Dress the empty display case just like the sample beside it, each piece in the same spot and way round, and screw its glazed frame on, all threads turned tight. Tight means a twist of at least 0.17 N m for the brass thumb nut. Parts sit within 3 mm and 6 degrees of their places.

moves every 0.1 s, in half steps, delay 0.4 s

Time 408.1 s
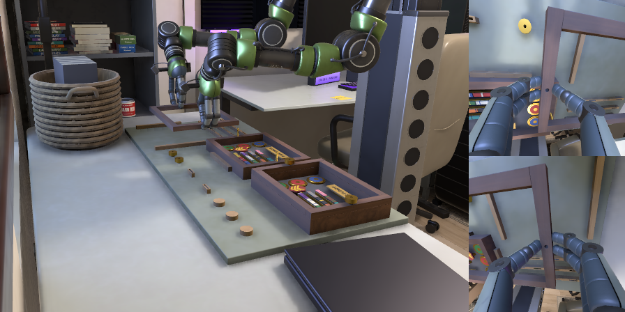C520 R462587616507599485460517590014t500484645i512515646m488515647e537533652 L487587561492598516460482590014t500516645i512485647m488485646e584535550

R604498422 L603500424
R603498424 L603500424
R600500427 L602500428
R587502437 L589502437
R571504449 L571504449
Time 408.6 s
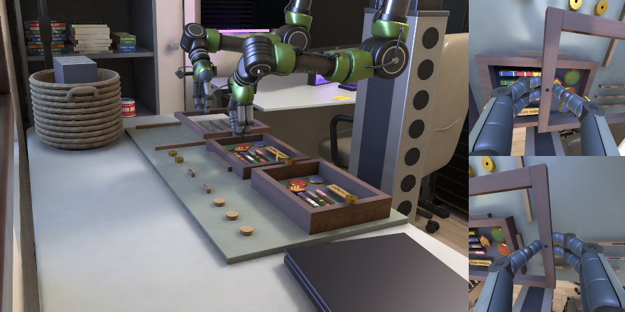C520 R484587600507599485460516590014t500484645i512515646m488515647e555538652 L509587544492598516460482590014t500515645i512485647m488485646e601538551

R552508463 L550508464
R537510474i500488495 L537512474
R528514479 L527516481
R525516482498500499500 L524516484
L517512490
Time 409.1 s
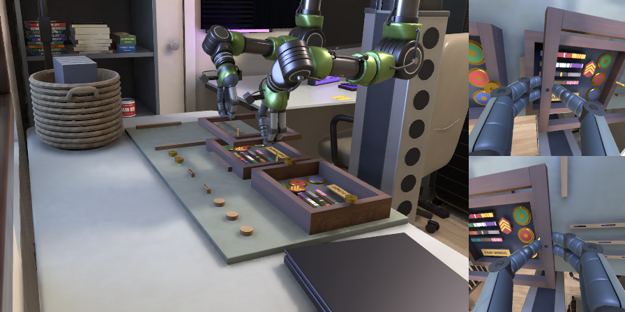C520 R500588588507599485460516590014t500484645i512515646m488515647e564538654 L525587532492598516460482590014t500515645i512485647m488485646e609539554

hold
R504500500
hold
hold
hold
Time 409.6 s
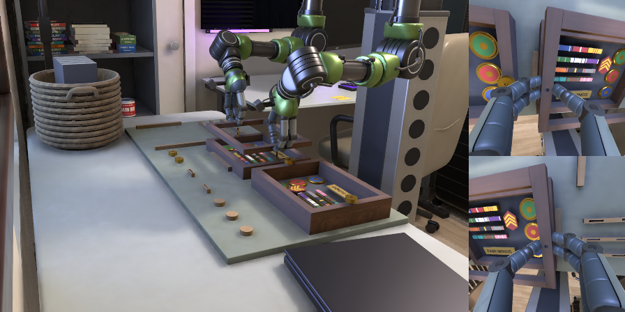C520 R505591584507599484460517590013t500484645i512515646m488515647e566538656 L531591528492598516460482590014t500515645i512485647m488485646e611538556

hold
L498498504
hold
hold
R502500501
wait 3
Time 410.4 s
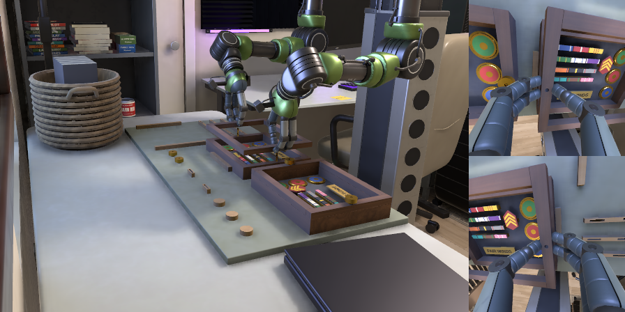C520 R505591584507599484460517590013t500484645i512515646m488515647e567538656 L530591528492598516460482590014t500515645i512485647m488485646e611538555

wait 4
L501500503
R500500500 L501502503
R500502500
L501502503
R503502499 L502502501
R503502499 L502504501
R503504499 L502504501
R502508501 L501506503
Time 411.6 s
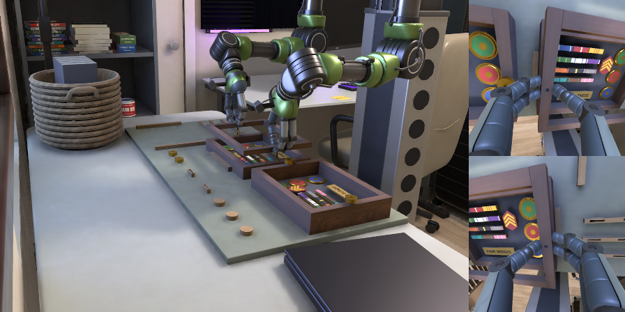C520 R505592584507599484460517590013t500484645i512515646m488515647e567538656 L530591528492598516460482590014t500515645i512485647m488485646e611538555

R502510501 L501510503
R502512501 L501512503
R502512501 L501512503
R503512499 L501512503
R503512499 L501512503
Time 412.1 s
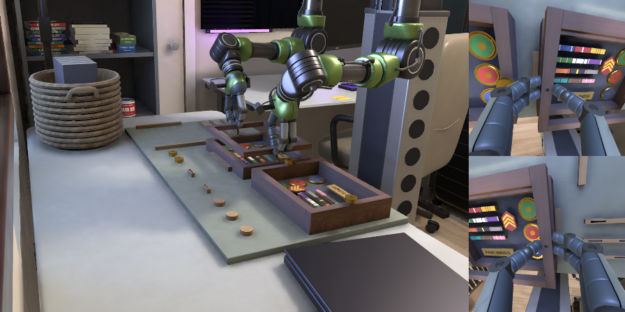C520 R505593584507599484460517590013t500484645i512515646m488515647e567538656 L530592528492598516460482590014t500515645i512485647m488485646e611538555

R503512499 L501512503
R502512501 L501512503
R502512501 L501512503
R500510500 L501512503
R501508498 L501510503
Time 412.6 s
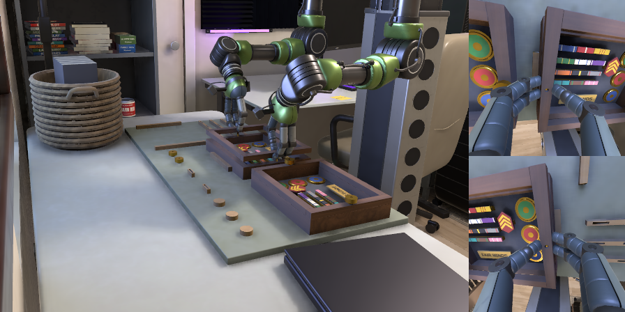C520 R505595584507599484460517590013t500484645i512515646m488515647e566538656 L530595528492598516460482590014t500515645i512485647m488485646e611538555

R503506499
R503504499 L502504501t500487495i500514495m500511496
hold
hold
hold
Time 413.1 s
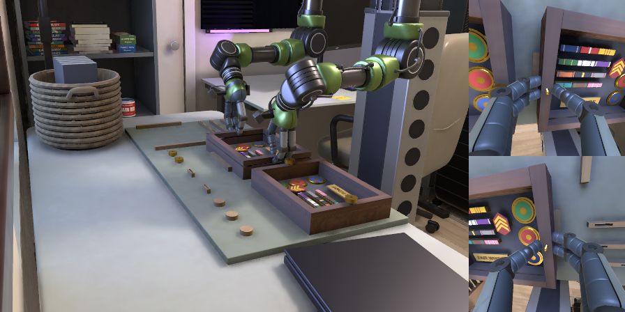C520 R505598584507599484460517590013t500484645i512515646m488515647e566538656 L530598528492598516460482590014t500515645i512485647m488485646e611538555

Rt500507497i500493497m500494498 L501500503t500493498i500507498m500506498
Rt500501500i500499500m500499500 Lt500500499i500501500m500501500
Rt500498500i500501500m500501500 Lt500501500i500499500m500498500
Rt500497500i500503500m500502500 Lt500503500i500497500m500497500
R502500501t500497500i500503500m500503500 Lt500503500i500497500m500497500
hold
Rt500499500
Rt500499500m500501500 Lt500501500i500499500
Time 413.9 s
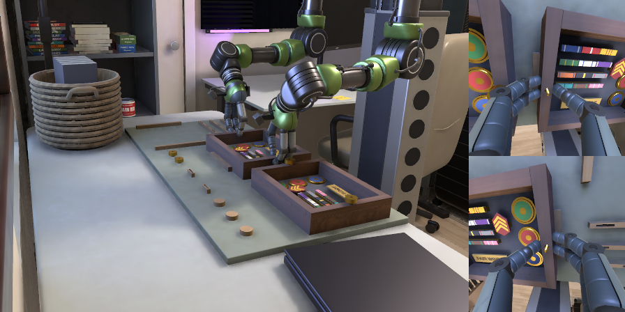C520 R505599584507598484460517590017t500483645i512517647m488517647e566538656 L530599528492598516460482590017t500517645i512483647m488483646e610538555

Ri500501500 Lt500501500
hold
Rt500499501 Lt500501500
hold
Rt500499500
hold
R502496501 L502496501
R502484501 L502486501
R499468502500498500500t500496500i500504500m500504500 L502476501500498500500t500505500i500496499m500495500
R497462503501494503500t500495500i500505500m500505500 L499468502i500495499
R491462507503488508500 L494466504498494499500m500495500
R483466510506480511500 L482464508497486497500
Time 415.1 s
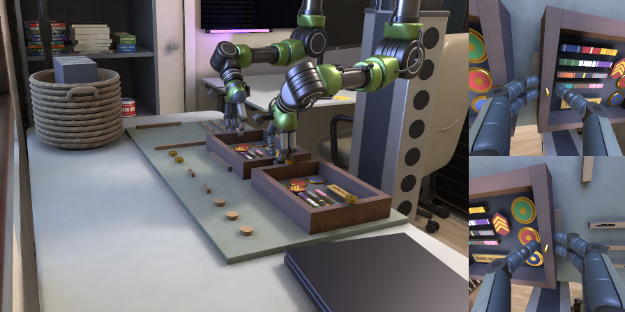C520 R505599584507598484460517590024t500479645i512520647m488520647e566538656 L530599528492598516460482590024t500521645i512480647m488480646e610538555

R475468513508472516500 L468466510497478497500
R470470516511466520500 L441470517495470496500
R467474517510462522500 L416476524494464493500
R463478517510460524500 L396484530494462493500
R458486517507460525500 L383490536495464496500
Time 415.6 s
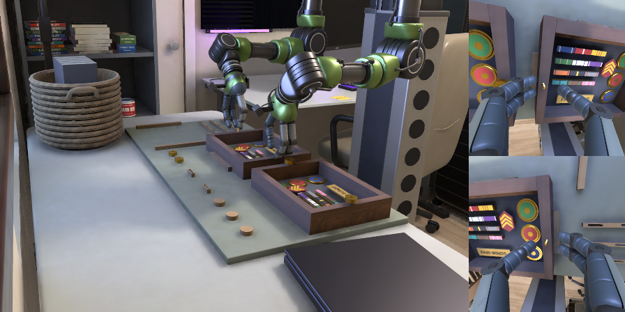C520 R503591585504599487452514587033t500474645i512525647m488524647e564538655 L528592529493599515455484588033t500526645i512475646m488475646e611538555

R454494516503460525500 L376496537495466496500
R453498515501460524500 L374498538495466496500
R453502515501460524500 L374498538495464496500
R450504516500460526500 L374496538494464498500
R450504516498460525500 L374498536493464497500
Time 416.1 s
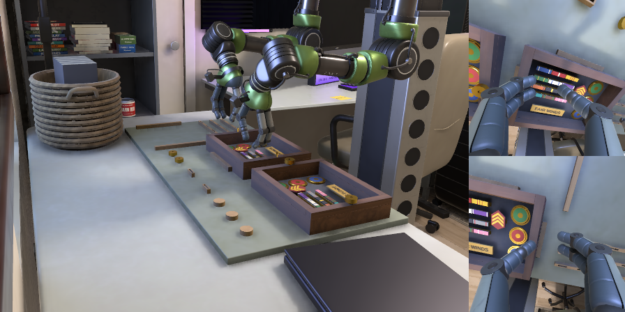C520 R495587588490599492429498571034t500474645i512525647m488524647e560538652 L509589534495599509434489574034t500526645i512475646m488475646e601538551

R451504514498460525500 L377502535493466495500
R451504514498460525500 L389520532493466495500
R451504514501460524500 L407538526495468496500
R451504514503460525500 L433548520494472498500
R449504513503460523500 L458548513496480498500
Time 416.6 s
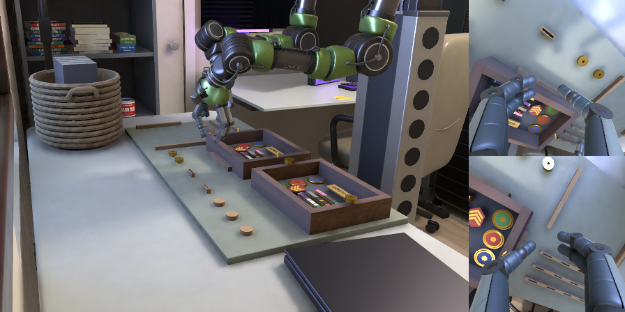C520 R484588591475596486413484547034t500474645i512525647m488524647e557538650 L482589542497600504417495555034t500526645i512475646m488475646e581534548

R450504512508460523500 L480542507497488501500
R450504510510460522500 L492532503
R451504508515462521500 L497518501
R451504508518462518500 L500508500500498500500
R449506507520462519500
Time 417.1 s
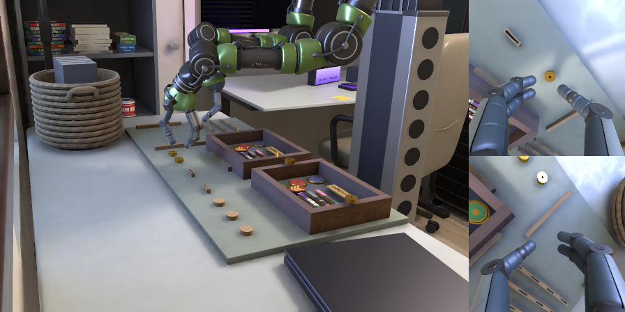C520 R473589594465591479407470523034t500474645i512525647m488524647e554537649 L466596546500600501408500538034t500526645i512475646m488475646e568529549

R450504505520462519500
R450506505520462519500
R452504506521462517500
R452504506521462517500
R454504507519464517500
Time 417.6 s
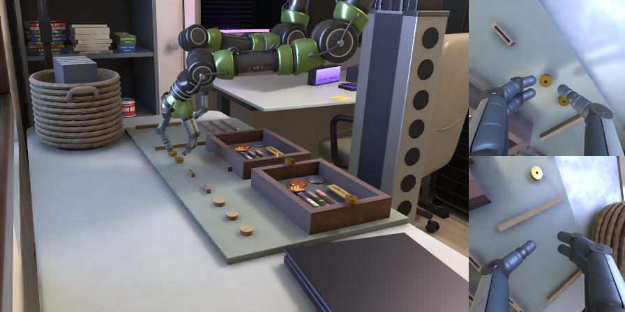C520 R462590595458588477411456492034t500474645i512525647m488524647e547536646 L465600547500600500407500536034t500526645i512475646m488475646e566528549

R461504505515470515500
R470502505512476512500
R482500501508486508500
hold
hold
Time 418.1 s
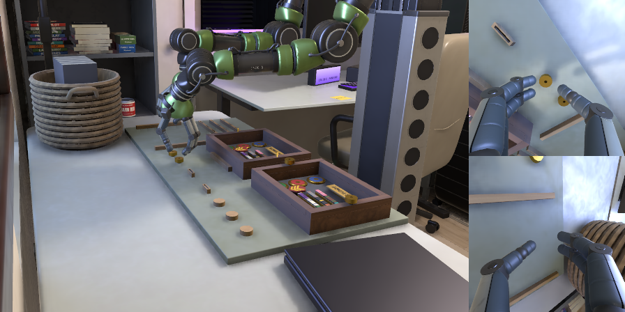C520 R450592597453585477425448459034t500474645i512525647m488524647e540533642 L465600546500600500406500535034t500526645i512475646m488475646e566528549

hold
hold
hold
hold
L502512501
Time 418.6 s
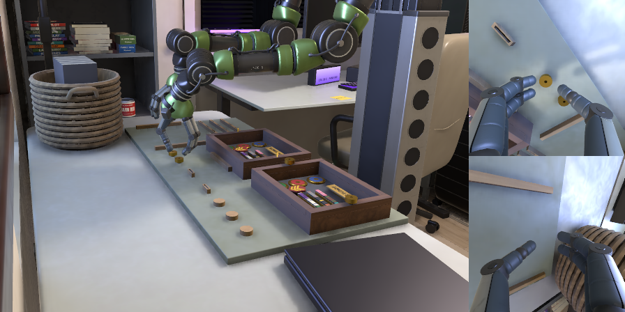C520 R447592597452584476431447451034t500474645i512525647m488524647e539533642 L465600546500600500407500535034t500526645i512475646m488475646e566528549

L502524501499502502500
L502530501
L502526501
L502520501
L502514501500500500500
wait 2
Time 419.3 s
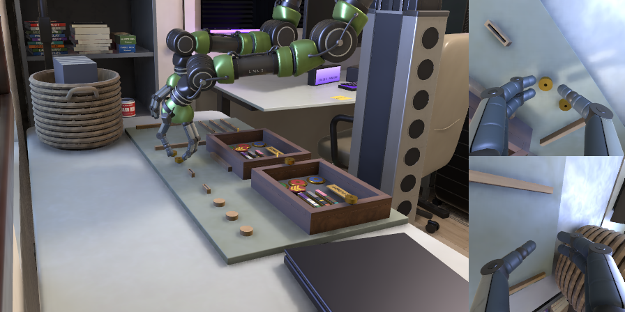C520 R447592597452584476431447451034t500474645i512525647m488524647e539533642 L465605547500600500407500536034t500526645i512475646m488475646e565527549

L503500499
Lt500497500i500503500m500504500
Lt500496500i500504500
Lt500496500i500504500m500505500
Lt500496500i500504500m500505500
Lt500496500i500504500m500505500
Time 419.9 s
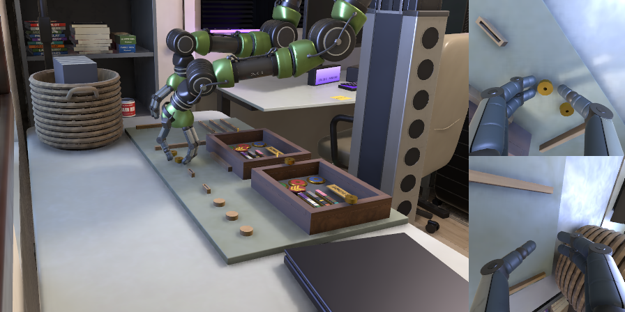C520 R447592597452584476431447451034t500474645i512525647m488524647e539533642 L464607547500600500407500536034t500526645i512475646m488475646e564527549

Lt500496500i500504500m500505500
Lt500496500i500504500m500505500
Lt500499500i500504500m500505500
Lt500501500i500504500m500499500
Lt500497499i500501500m500502499
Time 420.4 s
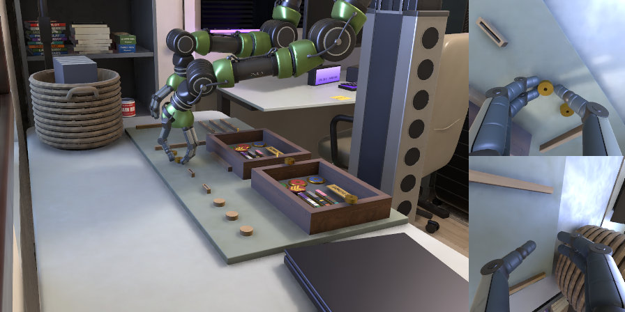C520 R447592597452584476431447451034t500474645i512525647m488524647e539533642 L465607546500600500407500536020t500519645i512481646m488482646e564527549

Lt500493498i500502499m500504498
Lt500491497i500503498m500506498
Lt500494498m500505499
hold
hold
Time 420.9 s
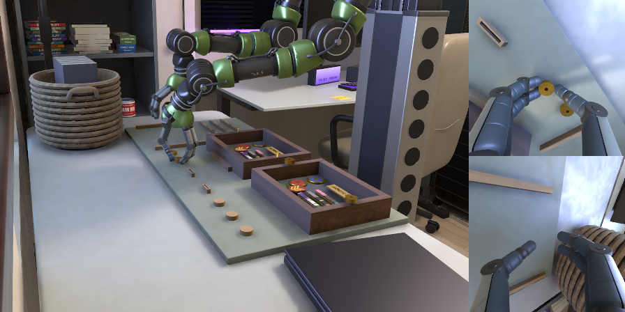C520 R447592597452584476431447451034t500474645i512525647m488524647e539533642 L465607546500600500407500536018t500519645i512484647m488484647e564527549

Lm500506498
hold
Lt500494498i500505499
hold
hold
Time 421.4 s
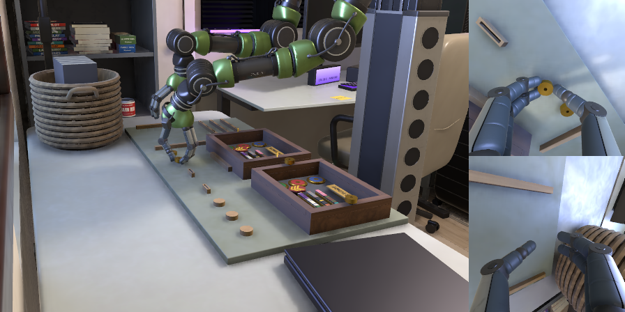C520 R447592597452584476431447451034t500474645i512525647m488524647e539533642 L465607546500600500407500536017t500517645i512483646m488484647e564527549

R503498497504492502500 L503486499m500506498
R504498491508484501500 L504472500
R502498484514472502500 L507456494t500493498
R503498477518464503500 L513448484i500506498
R504498474521460502500 L529460456
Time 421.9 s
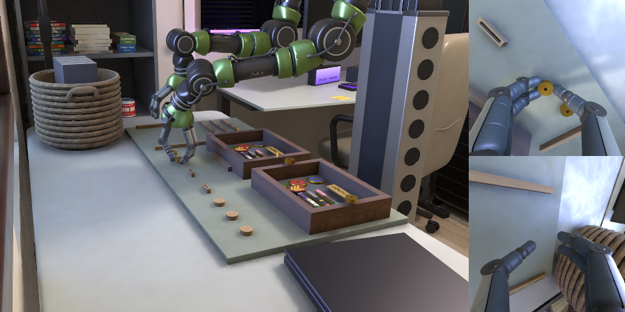C520 R447592597452584476431447451034t500474645i512525647m488524647e539533642 L465607546500600500407500536017t500517645i512483646m488484647e564527549

R505498472523458503500 L547478429m500507498
R505498472523456503500 L560492408
R505498472523456503500 L566498400
R505498472523456503500 L566500398
R505498472523456503500 L562500402
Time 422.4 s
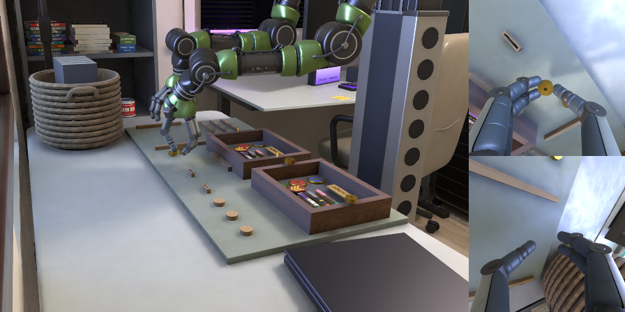C520 R448592592456587476447454429034t500474645i512525647m488524647e537532638 L468599540500600500407500536017t500517645i512483646m488484647e570530548

R505498472522456500500 L553500420
R506498470522454500500 L541498439
R509498469520454500500 L526500463
R510500470520454498500 L512498481
R511500468519456497500
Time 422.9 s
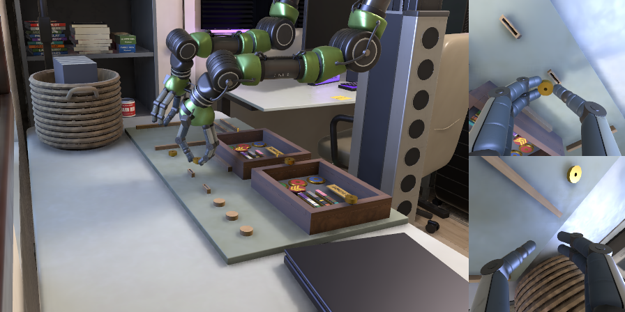C520 R448592587462590477472465411034t500474645i512525647m488524647e536530634 L480599521499600500407499536017t500517645i512483646m488484647e578533544

R511500468519456495500
R514500467518454494500
R514500467518454494500
R514498467518454494500
R514498467519456495500
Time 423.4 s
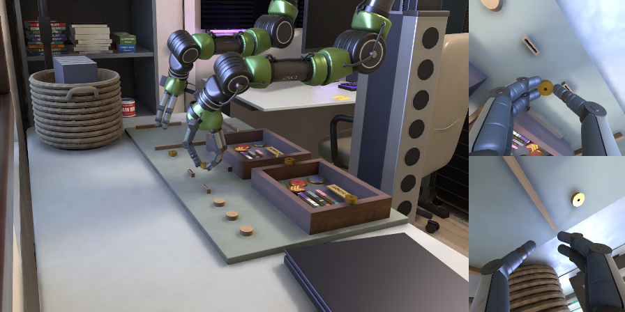C520 R450592579472594480506481402034t500474645i512525647m488524647e534528628 L484599515500600500407500536017t500517645i512483646m488484647e580533542

R515500469519454495500
R513502469518454494500
R512504470516454494500
R512506472514454493500
R511506474514454493500
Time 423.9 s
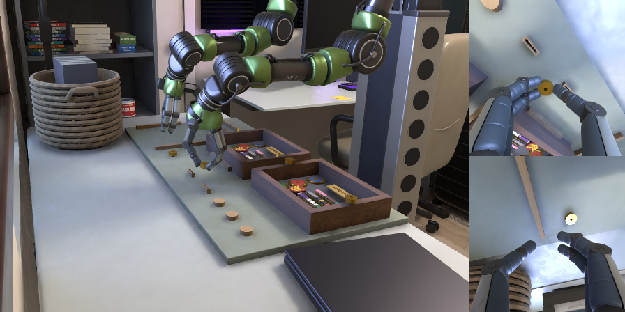C520 R453593573481597484535492407034t500474645i512525647m488524647e533526624 L484599515500600500407500536017t500517645i512483646m488484647e580533542

R513508475513452495500
R512510477511452494500
R511510479511452494500
R510510480509452493500
R510510480509452495500
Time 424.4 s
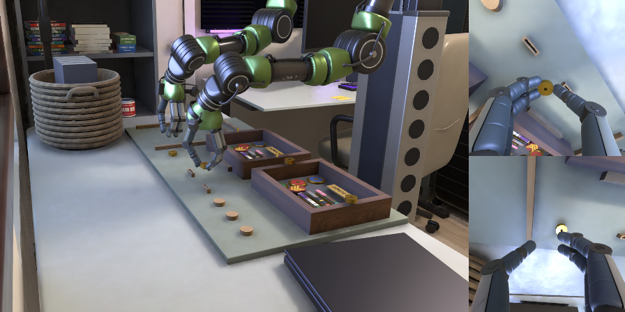C520 R456594566491599492567500425034t500474645i512525647m488524647e532523619 L484599515500600500407500536017t500517645i512483646m488484647e580533542

R510512482509458495500
R508512486506464496500
R506516492503474497500
R504520495503484499500
hold
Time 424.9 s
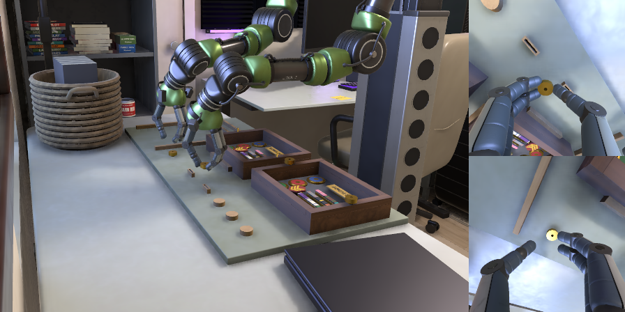C520 R458597562497600497587501450034t500474645i512525647m488524647e532522618 L484599515500600500407500536017t500517645i512483646m488484647e580533542

R502508501
hold
hold
hold
hold
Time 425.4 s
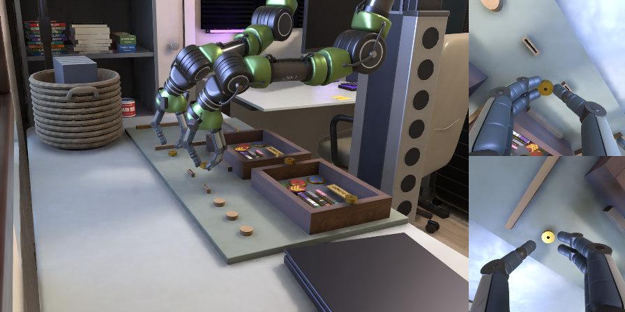C520 R459600560499600500593501464034t500474645i512525647m488524647e531521616 L484599515500600500407500536017t500517645i512483646m488484647e580533542

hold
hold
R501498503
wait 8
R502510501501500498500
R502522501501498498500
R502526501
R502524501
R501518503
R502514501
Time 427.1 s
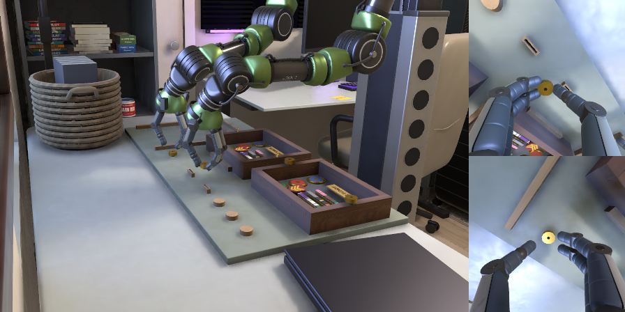C520 R459602560500600500593500464034t500474645i512525647m488524647e531521615 L484599515500600500407500536017t500517645i512483646m488484647e580533542

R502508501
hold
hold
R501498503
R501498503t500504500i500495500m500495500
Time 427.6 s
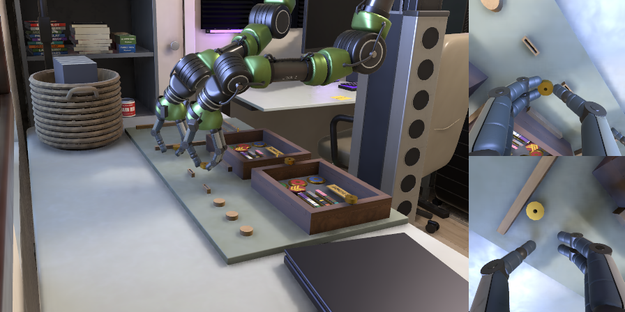C520 R458606560500600500593500464034t500474645i512525647m488524647e529519614 L484599515500600500407500536017t500517645i512483646m488484647e580533542

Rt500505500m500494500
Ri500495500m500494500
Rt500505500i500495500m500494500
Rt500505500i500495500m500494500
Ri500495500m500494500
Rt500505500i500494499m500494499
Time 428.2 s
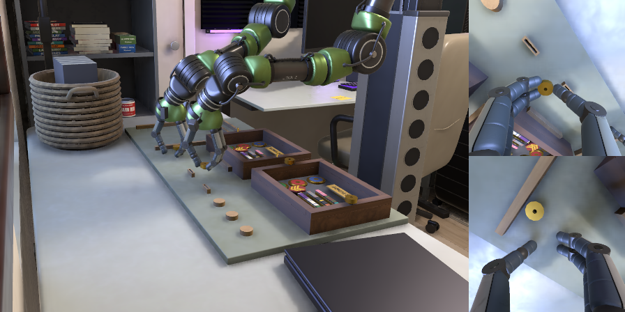C520 R459607560500600500593500464026t500478645i512521647m488520647e529519614 L484599515500600500407500536017t500517645i512483646m488484647e580533542

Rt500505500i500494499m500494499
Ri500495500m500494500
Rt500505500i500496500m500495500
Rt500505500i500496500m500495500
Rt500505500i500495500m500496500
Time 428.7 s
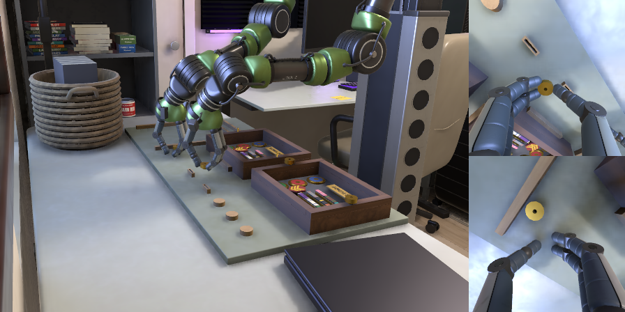C520 R458607560500600500593500464012t500484645i512514646m488512647e529519614 L484599515500600500407500536017t500517645i512483646m488484647e580533542

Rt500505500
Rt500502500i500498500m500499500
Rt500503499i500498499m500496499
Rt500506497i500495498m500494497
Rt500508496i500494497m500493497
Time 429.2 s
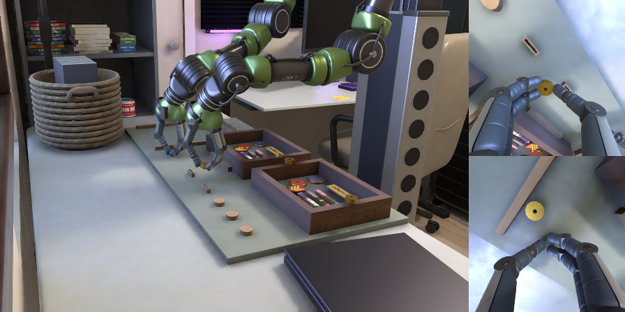C520 R458607560500600500593500464000t500491645i512508646m488506647e529519614 L484599515500600500407500536017t500517645i512483646m488484647e580533542

Ri500495498
Rt500501500i500500501m500499500
R501492503t500498501i500502501m500501500
R501480503500498500500t500491501i500509501m500509500
R501472507500494500500t500484501i500513500m500516500
R504470512500486500500t500483500i500517500m500519500
R504474521500476500500t500488500
R506476528500466500500 Li500507497m500508497
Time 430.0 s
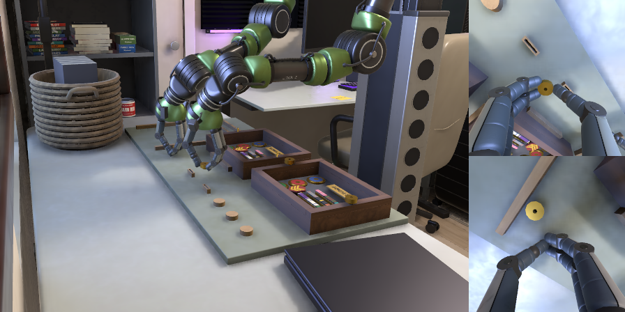C520 R458606560500600500593500464000t500494645i512505646m488504646e529519614 L484599515500600500407500536017t500517645i512483646m488484647e580533542

R506482533500460500500
R506488537500458500500
R505494539500458500500
R505498541500458500500
R505500535497462501500
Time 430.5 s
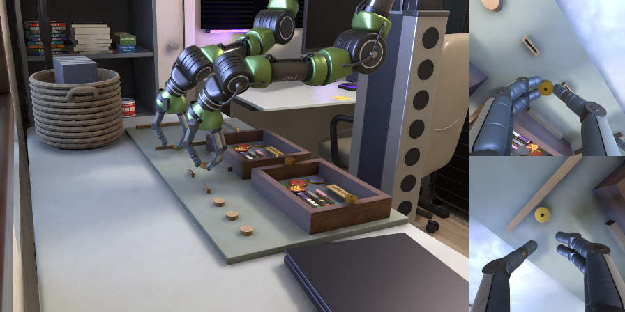C520 R459601563500600500598500479030t500476645i512522646m488523646e533524620 L484599515500600500407500536016t500517645i512484646m488484647e580533542

R505500530497470501500
R504498521499478502500
R504498512500488500500
hold
hold
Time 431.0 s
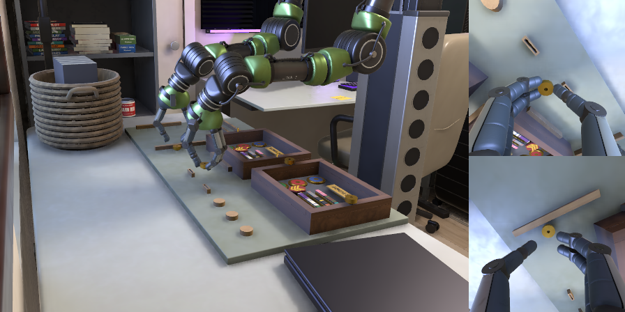C520 R460600571500600500600500509031t500476645i512523646m488524646e539530630 L484599515500600500407500536016t500518645i512484646m488485646e580533542

hold
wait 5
R502512501
R502526501
R502530501
R502526501
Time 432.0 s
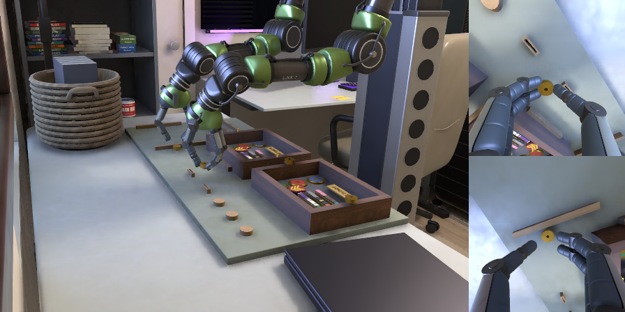C520 R460600573500600500599500516031t500476645i512523646m488524646e541532633 L484599515500600500407500536016t500518645i512484646m488485646e580533542

R502520501
R502516501
hold
hold
hold
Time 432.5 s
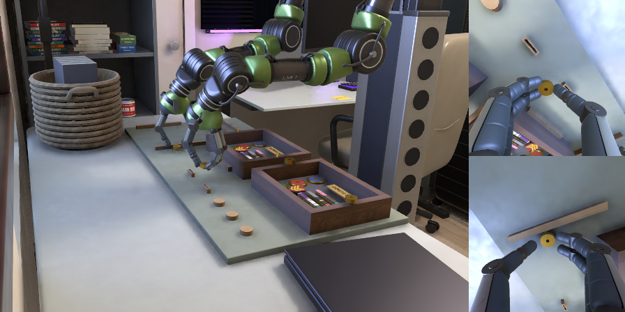C520 R460605573500600500599500516031t500476645i512523646m488524646e541531632 L484599515500600500407500536016t500518645i512484646m488485646e580533542

Rt500504500i500497500m500497500
Ri500496500m500496500
Rt500504500i500496500
Rt500504500i500496500m500496500 Li500505499m500507498
Rt500504500i500496500m500496500
Rt500504500i500496500m500496500
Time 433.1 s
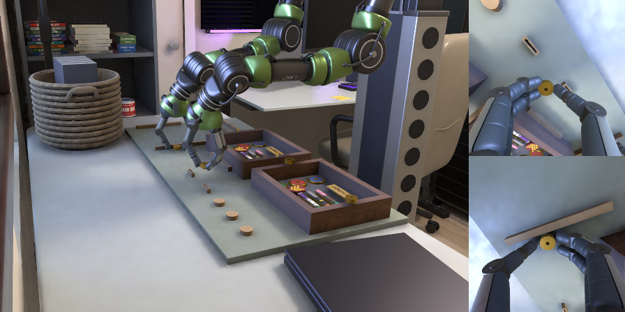C520 R460607573500600500599500516026t500478645i512521646m488522646e540531632 L484599515500600500407500536016t500518645i512484646m488485646e580533542

Rt500499500i500501500m500496500
Rt500499500i500501500m500496500
Rm500496500
Rm500496500
Rm500496500
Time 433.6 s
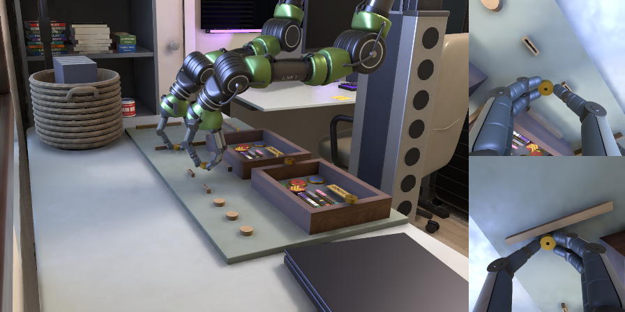C520 R460607573500600500599500516018t500482645i512518647m488517646e540531632 L484599515500600500407500536016t500517645i512484646m488485647e580533542

Rt500502500i500499500m500499500
Rt500506498i500496499m500498499
Rt500505498i500497499m500499499
Rt500504499i500497499m500498499
Rt500504499i500496499m500496499
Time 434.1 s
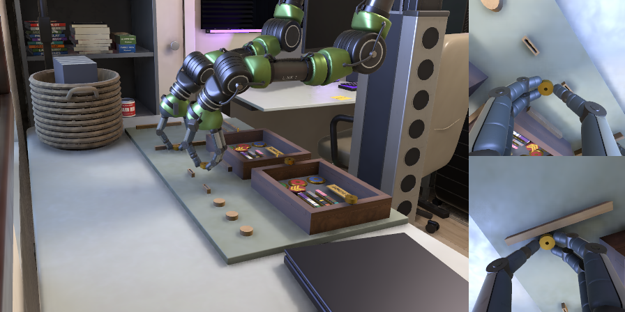C520 R460607573500600500599500516018t500480646i512519647m488513647e540531632 L484599515500600500407500536016t500517645i512484646m488485647e580533542

Rt500505499i500495499
Rm500495498
hold
Rt500506498i500495498
hold
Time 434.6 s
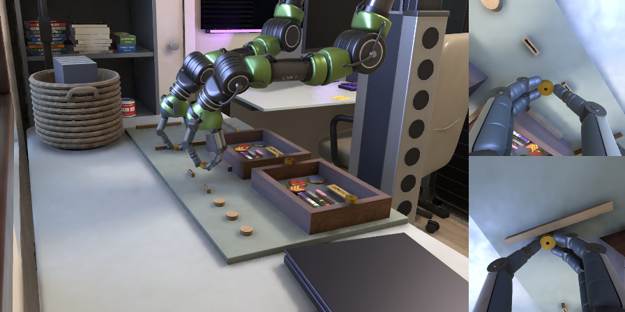C520 R460607573500600500599500516016t500483645i512518646m488513647e540531632 L484599515500600500407500536016t500517645i512484646m488485647e580533542

R501496503i500494498 L502494501
R501486503e497486497 L502486501e496486498
R501472503e495470496 L502472501e496470498
R500454500m500495498e495454496 L501456503e496454498
R502440501e497448497 L501440503e496448498
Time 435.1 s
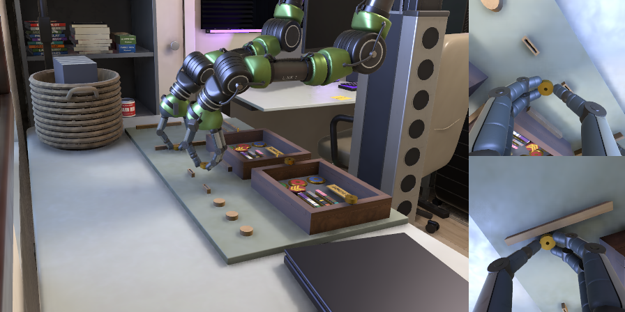C520 R460607573500600500599500516015t500483645i512517646m488512646e540531632 L484599515500600500407500536016t500517645i512484646m488485647e580533542

R502434501t500507497e498446499 L501434503e498446499
R502436501e498446499 L502434501e498446499
R501442503e497446497 L502440501e496446498
R501444503t500507498m500494498e497446497 L502444501e496446498
R501446503e497446497 L502446501e496446498
